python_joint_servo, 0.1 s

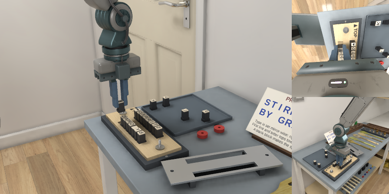R joints 2 29 13 120 -11 32 -78, 480 70 83, -1 1 -100, 99 12 -1, 14. Torso joints 481. Base. Camera 283 -721 440, 30 87 -39, 94 -34 -5
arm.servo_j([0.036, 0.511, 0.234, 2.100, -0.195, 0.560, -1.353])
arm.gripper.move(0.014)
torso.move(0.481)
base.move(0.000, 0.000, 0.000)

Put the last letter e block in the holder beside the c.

arm.servo_j([0.032, 0.539, 0.225, 2.100, -0.205, 0.533, -1.348])
arm.gripper.move(0.000)
